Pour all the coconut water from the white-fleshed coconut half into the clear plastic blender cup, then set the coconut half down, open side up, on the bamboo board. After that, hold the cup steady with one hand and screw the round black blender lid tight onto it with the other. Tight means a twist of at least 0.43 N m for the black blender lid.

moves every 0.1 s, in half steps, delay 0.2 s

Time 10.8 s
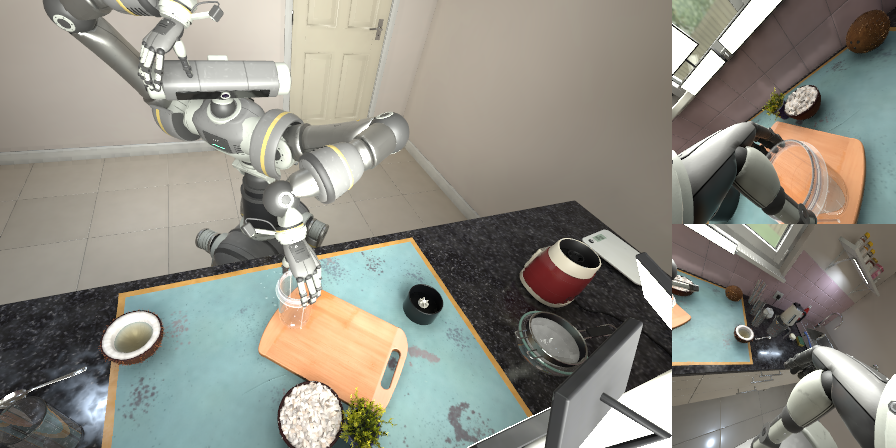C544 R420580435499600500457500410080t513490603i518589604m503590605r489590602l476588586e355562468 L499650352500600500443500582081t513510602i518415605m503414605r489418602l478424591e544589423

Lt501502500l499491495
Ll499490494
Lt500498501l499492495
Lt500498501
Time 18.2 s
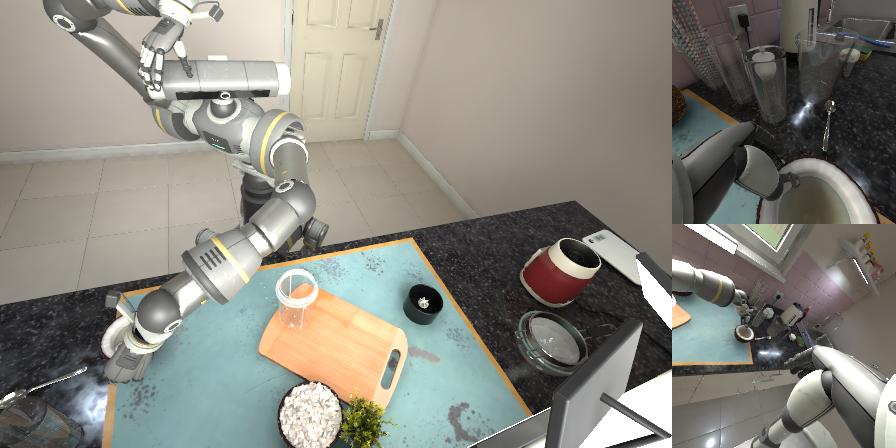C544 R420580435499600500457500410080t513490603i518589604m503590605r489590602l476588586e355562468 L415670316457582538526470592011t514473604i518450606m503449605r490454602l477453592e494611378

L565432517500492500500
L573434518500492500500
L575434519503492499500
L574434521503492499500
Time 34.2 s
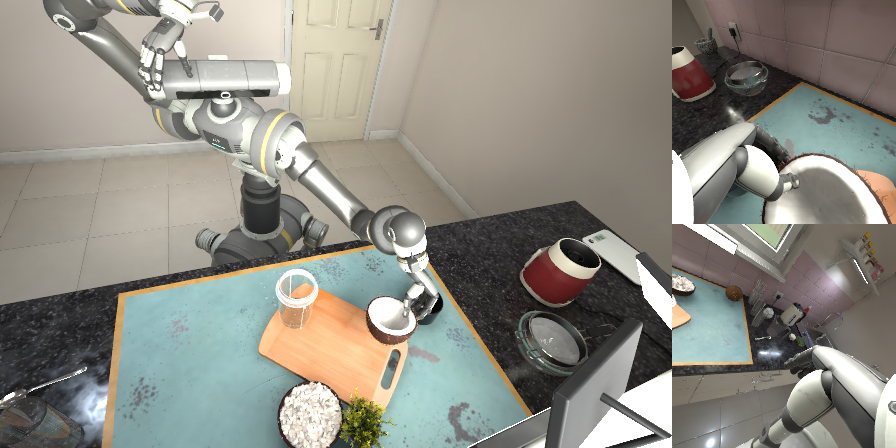C544 R420580435499600500457500410080t513490603i518589604m503590605r489590602l476588586e355562468 L565655343473585454404472506011t513474604i517450605m503451604r490457600l477453592e549664425

Le524468525
Le522466525
Le520466524
Le518466519
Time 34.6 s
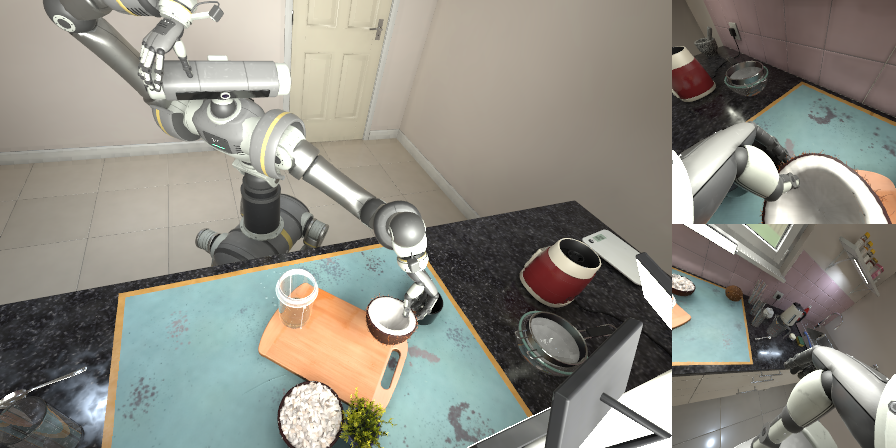C544 R420580435499600500457500410080t513490603i518589604m503590605r489590602l476588586e355561469 L564655343473584454404472506011t513474604i517450605m503451604r490457600l477453592e554657431

Le515468515
Le514468517
Le514468519
Le512468514
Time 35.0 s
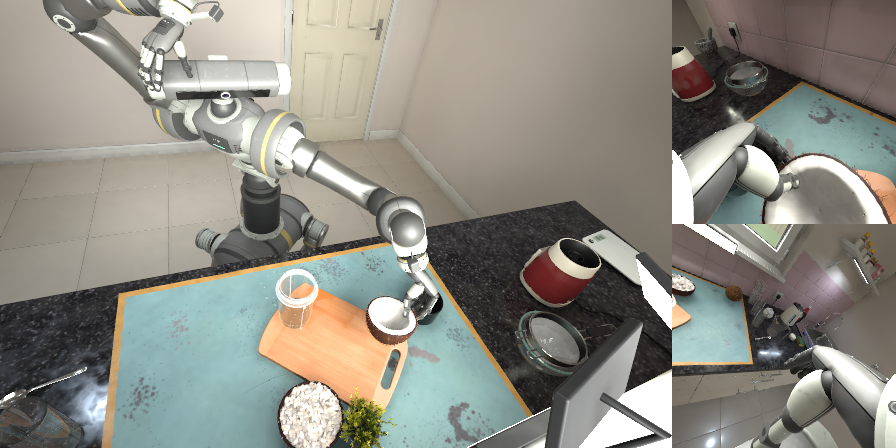C544 R419580435499600500457500410080t513490603i518589604m503590605r489590602l476588586e355562468 L564655342473585454404472506011t513474604i517450605m503451604r490457600l477453592e558650435

Le512466514
Le511470511
Le507468509
Le504476510
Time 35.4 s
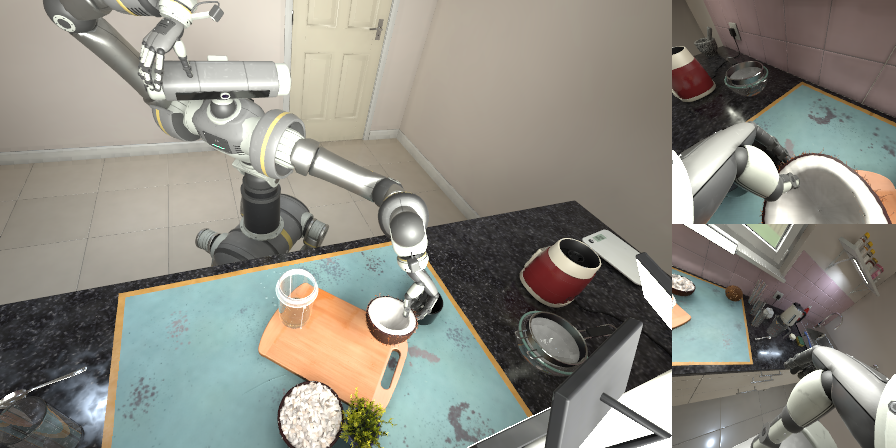C544 R420580435499600500457500410080t513490603i518589604m503590605r489590602l476588586e355562468 L564655343473585454404472506011t513474604i517450605m503451604r490457600l477453592e560644437

hold
hold
hold
hold
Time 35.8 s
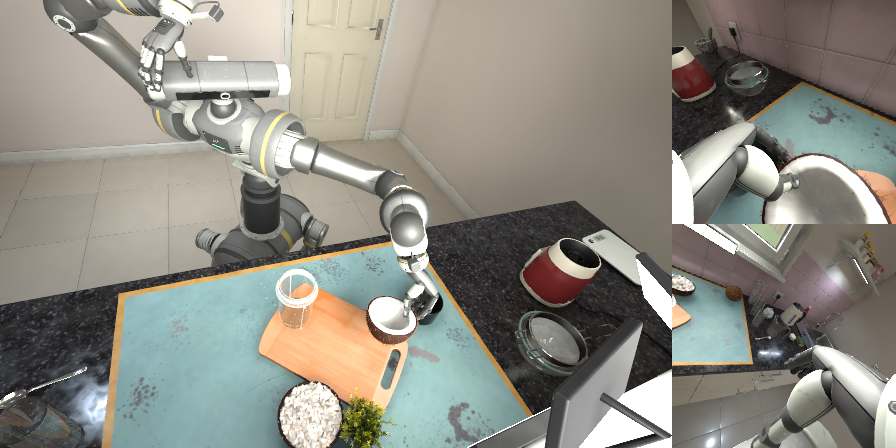C544 R420580435499600500457500410080t513490603i518589604m503590605r489590602l476588586e355562468 L565655343473585454404472506011t513474605i517450605m503451604r490457600l477453592e561640439

hold
hold
hold
L500498500
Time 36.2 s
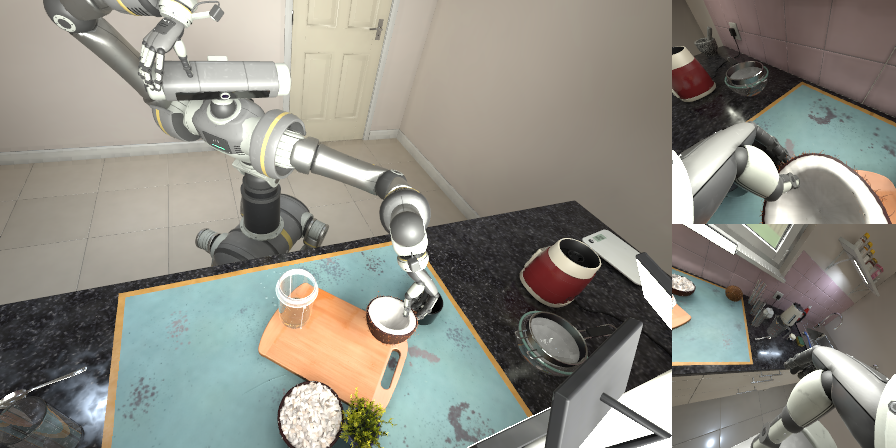C544 R420580435499600500457500410080t513490603i518589604m503590605r489590602l476588586e355562468 L565655343473585454404472506011t513474604i517450605m503451604r490457600l477453592e561640439

hold
hold
hold
hold
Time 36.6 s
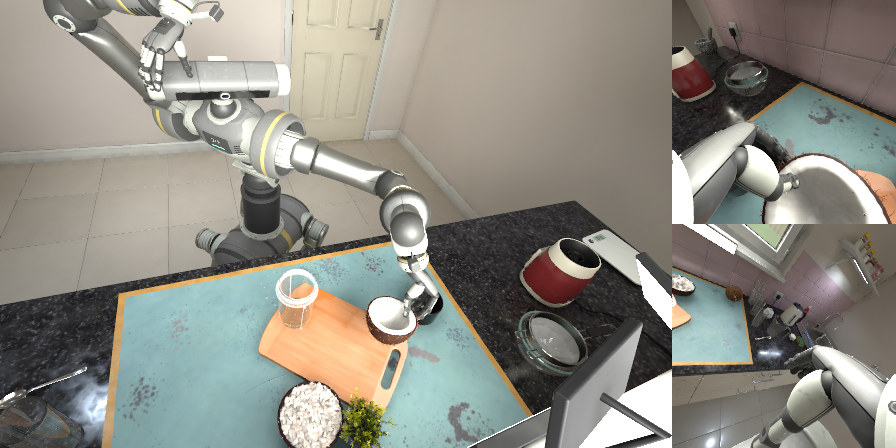C544 R420580435499600500457500410080t513490603i518589604m503590605r489590602l476588586e355562468 L565655343473585454404472506011t513474604i517450605m503451604r490457600l477453592e561640439

hold
hold
hold
hold
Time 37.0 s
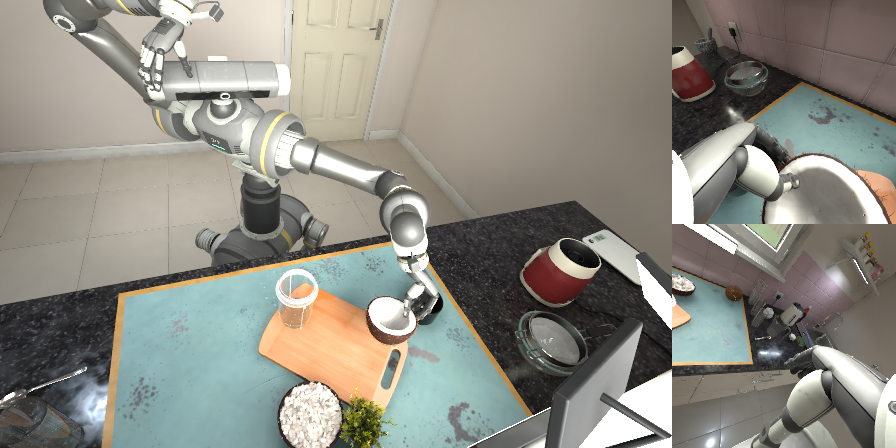C544 R420580435499600500457500410080t513490603i518589604m503590605r489590602l476588586e355562468 L565655343473585454404472506011t513474604i517450605m503451604r490457600l477453592e561640439

hold
L500508500504500500500
L502518501511502500500
L502528501517502501500
